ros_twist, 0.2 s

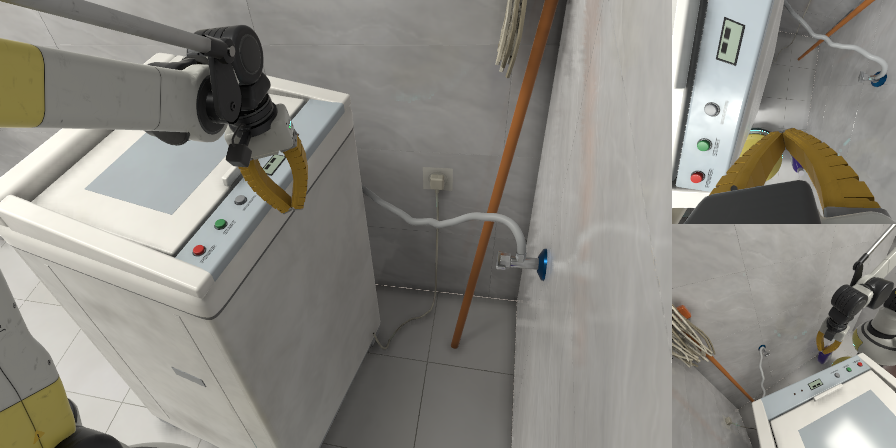R 422 287 916, 11 -9 -99, 87 -47 13, 0. Camera 233 -322 1494, 27 65 -71, 85 -50 -14

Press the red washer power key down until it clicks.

twist: {linear: {x: -0.152, y: 0.075, z: 0.106}, angular: {x: 0.21, y: 0.26, z: -0.07}}
gripper: {position: 0.000}
